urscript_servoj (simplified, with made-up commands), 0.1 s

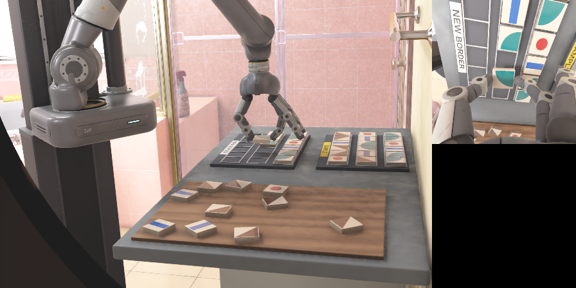R joints -62 26 7 115 -18 44 18, 244 449 70, 1 1 -100, 72 70 2, 43, tips 0 -35 176, 30 108 170, 0 31 178, -30 108 170. Torso joints 714. Base. Camera 1471 -527 472, -80 53 -26, 57 82 -6
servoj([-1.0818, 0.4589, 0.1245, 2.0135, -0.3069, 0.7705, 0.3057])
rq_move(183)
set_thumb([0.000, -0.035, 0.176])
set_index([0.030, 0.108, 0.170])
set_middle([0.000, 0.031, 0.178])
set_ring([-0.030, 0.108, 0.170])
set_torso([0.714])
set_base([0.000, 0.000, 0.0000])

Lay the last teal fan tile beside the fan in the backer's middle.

servoj([-1.1427, 0.4999, 0.1068, 1.9835, -0.2988, 0.7435, 0.4294])
rq_move(208)
set_thumb([0.000, -0.031, 0.175])
set_middle([0.000, 0.025, 0.176])
set_base([0.000, 0.000, 0.0001])
